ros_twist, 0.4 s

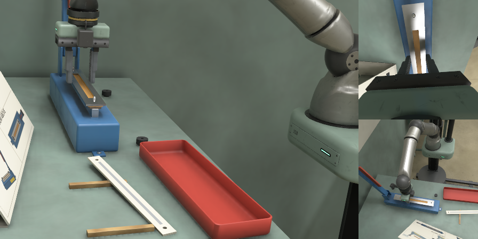R 690 -71 98, 0 0 -100, -100 -1 0, 39. Camera 916 1164 422, -34 -89 -31, -94 33 9

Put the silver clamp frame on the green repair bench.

twist: {linear: {x: -0.062, y: -0.009, z: 0.089}, angular: {x: 0.00, y: 0.00, z: 0.00}}
gripper: {position: 0.029}
